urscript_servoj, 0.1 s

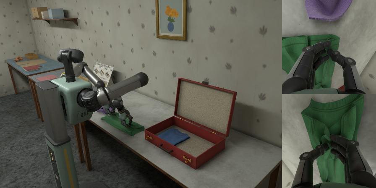R joints 106 20 -122 131 -67 -25 17, 432 -100 43, 36 -1 -93, -93 -1 -36, 6, tips 0 -11 143, 23 11 146, 0 13 146, -23 10 146. L joints 104 40 -124 132 -63 -35 -3, 470 184 40, 45 0 -89, 89 0 45, 0, tips 0 4 142, 23 -4 146, 0 -15 149, -23 -5 146. Torso joints 687. Base. Camera -527 -1461 949, 59 72 -36, 76 -65 -6
servoj([1.8544, 0.3424, -2.1280, 2.2889, -1.1681, -0.4322, 0.3044]) # right
rq_move(243) # right
set_thumb([0.000, -0.011, 0.143]) # right
set_index([0.023, 0.011, 0.146]) # right
set_middle([0.000, 0.013, 0.146]) # right
set_ring([-0.023, 0.010, 0.146]) # right
servoj([1.8146, 0.6903, -2.1685, 2.3113, -1.0929, -0.6128, -0.0535]) # left
rq_move(254) # left
set_thumb([0.000, 0.004, 0.142]) # left
set_index([0.023, -0.004, 0.146]) # left
set_middle([0.000, -0.015, 0.149]) # left
set_ring([-0.023, -0.005, 0.146]) # left
set_torso([0.687])
set_base([0.000, 0.000, 0.0000])

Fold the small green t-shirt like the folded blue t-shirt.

servoj([1.8554, 0.3737, -2.1087, 2.2665, -1.1487, -0.3443, 0.2469]) # right
rq_move(186) # right
set_thumb([0.000, -0.026, 0.145]) # right
set_index([0.023, 0.026, 0.147]) # right
set_middle([0.000, 0.025, 0.147]) # right
set_ring([-0.023, 0.025, 0.147]) # right
servoj([1.8288, 0.6925, -2.1479, 2.2823, -1.1070, -0.4852, -0.0749]) # left
rq_move(183) # left
set_thumb([0.000, 0.030, 0.145]) # left
set_index([0.023, -0.023, 0.147]) # left
set_middle([0.000, -0.025, 0.146]) # left
set_ring([-0.023, -0.024, 0.147]) # left
